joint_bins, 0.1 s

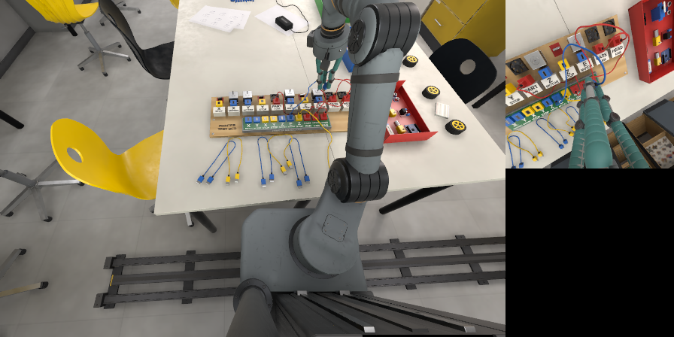R joints 30 -35 32 73 -38 86 -41, 631 -103 173, 7 -21 -97, 41 -88 22, 20. Torso joints 636. Base. Head 0 63. Camera 3 169 700, 45 0 -89, 0 -100 0

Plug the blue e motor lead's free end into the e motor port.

120 131 139 122 118 128 148 0 128 128 128 128 128 128
